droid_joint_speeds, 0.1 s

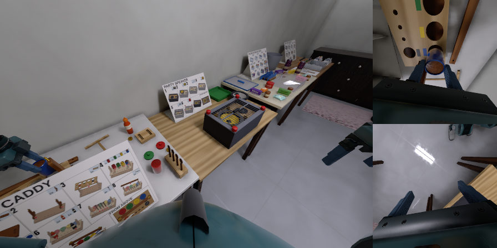R joints 24 107 -26 115 103 -82 17, 325 -462 283, 0 0 -100, 0 100 0, 110. L joints 88 91 -107 74 105 -70 -76, 351 617 145, 9 -14 -99, 82 57 0, 47. Torso joints 471. Base. Camera 113 4 606, 74 3 -67, 4 -100 0

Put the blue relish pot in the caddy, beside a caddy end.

[-0.01, -0.02, 0.02, 0.00, -0.01, -0.02, 0.01, 0.00, -0.16, -0.09, -0.11, -0.07, 0.13, 0.25, -0.06, 0.67, 0.000, 0.000, 0.000, 0.00]
